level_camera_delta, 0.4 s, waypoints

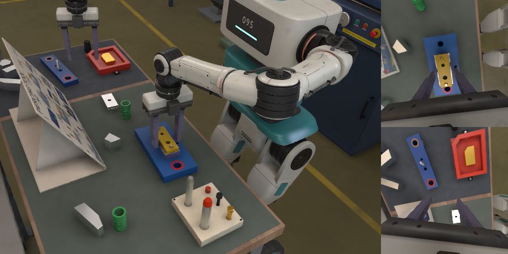R -331 655 1152, 0 100 0, 98 0 20, 78. L -23 721 809, 0 100 0, 88 0 47, 60. Base. Camera 1634, 4 64 77, 100 -7 0

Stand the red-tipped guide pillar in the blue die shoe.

R500500500500500500500 L504461490 B500500500
